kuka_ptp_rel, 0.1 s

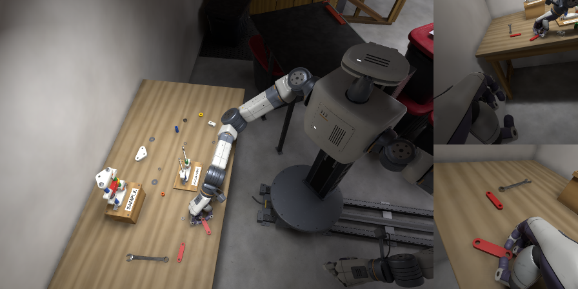R joints 50 25 -53 80 33 -60 63, 691 -87 -1, 7 39 -92, 98 -18 0, 6, tips 17 30 107, 18 59 109, 6 44 74, -10 40 66, -21 39 59. L joints 67 95 -71 119 112 -47 -2, 430 338 139, -11 -33 -94, -92 39 -3, 16, tips 18 -26 107, 17 -68 108, 6 -44 74, -10 -40 66, -21 -39 59. Torso joints 608. Base. Camera 833 285 1157, -30 -47 -83, -81 59 -4

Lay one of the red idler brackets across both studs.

R: PTP_REL {A1 0.24, A2 0.09, A3 0.13, A4 0.35, A5 0.17, A6 -0.49, A7 0.01}
R: GRIP(0.0)
R: SET_thumb({thumb_x 0.0, thumb_y 1.0, thumb_z -0.2})
R: SET_index({index_x 0.1, index_y -1.0, index_z -0.2})
L: GRIP(15.1)
